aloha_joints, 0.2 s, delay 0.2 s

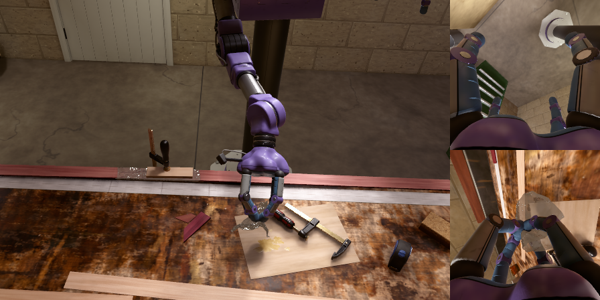R joints 57 -3 43 -3 -57 -99, 974 -271 109, 77 -18 -61, -25 80 -55, 3, tips 0 -13 173, 10 -3 173, -2 9 173, -9 -2 172. L joints 24 136 128 -71 102 -96, 329 364 399, 0 0 -100, 0 -100 0, 195, tips 0 110 179, 110 0 179, 0 -110 179, -110 0 179. Camera 1569 -492 942, -71 14 -69, 16 99 4
[0.419, 2.379, 2.240, -1.244, 1.787, -1.682, 1.00, 0.000, 0.110, 0.179, 0.110, 0.000, 0.179, 0.000, -0.110, 0.179, -0.110, 0.000, 0.179, 0.990, -0.050, 0.743, -0.044, -0.995, -1.723, 0.02, 0.000, -0.013, 0.173, 0.010, -0.003, 0.173, -0.002, 0.009, 0.173, -0.009, -0.002, 0.172]

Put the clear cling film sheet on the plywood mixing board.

[0.421, 2.374, 2.240, -1.247, 1.790, -1.681, 1.00, 0.000, 0.110, 0.179, 0.110, 0.000, 0.179, 0.000, -0.110, 0.179, -0.110, 0.000, 0.179, 1.051, -0.105, 0.534, -0.217, -0.765, -1.716, 0.00, 0.000, 0.002, 0.162, -0.017, 0.000, 0.152, 0.000, -0.018, 0.151, 0.017, 0.000, 0.152]
